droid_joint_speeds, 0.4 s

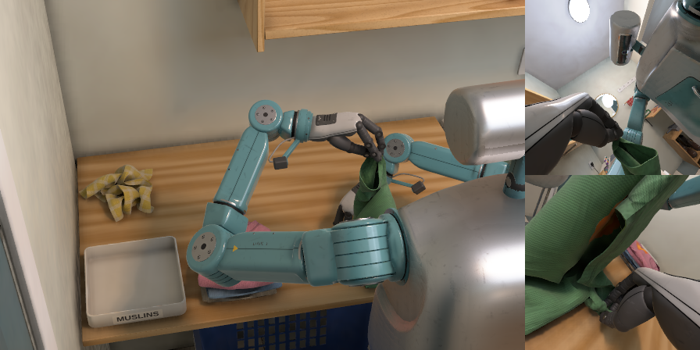R joints 63 -1 -66 57 85 -69 -64, 460 101 16, -1 5 -100, -31 95 5, 7, tips 15 32 124, 21 55 126, 4 55 125. L joints 50 44 -28 107 141 -76 -57, 355 112 324, -27 -72 -64, 21 60 -77, 0, tips 12 -47 123, 21 -46 124, 3 -50 126. Torso joints 332. Base. Camera -730 571 1234, 75 -16 -64, -21 -98 1

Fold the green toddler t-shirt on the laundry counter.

[0.00, -0.01, 0.00, -0.01, 0.00, 0.00, 0.00, 1.00, 0.000, 0.011, 0.001, 0.000, -0.013, -0.003, 0.000, -0.015, 0.001, 0.00, 0.00, 0.00, 0.00, 0.00, 0.00, 0.00, 1.00, 0.000, 0.000, 0.000, 0.000, 0.000, 0.000, 0.000, 0.000, 0.000, 0.000, 0.000, 0.000, 0.000]
